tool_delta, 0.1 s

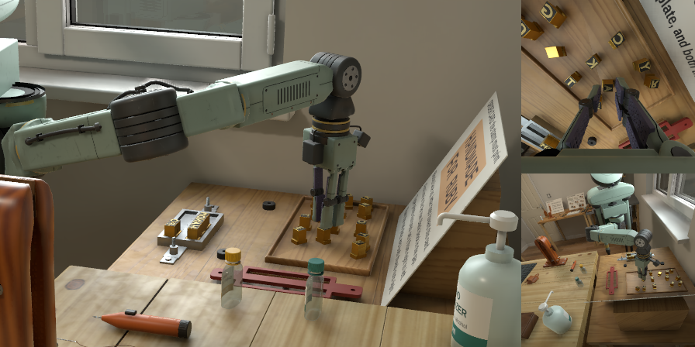R 133 528 1410, 0 100 0, 60 0 -80, 24. Base. Camera 585, 1 31 95, 100 -4 0

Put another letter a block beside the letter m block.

R500500512 B500500500
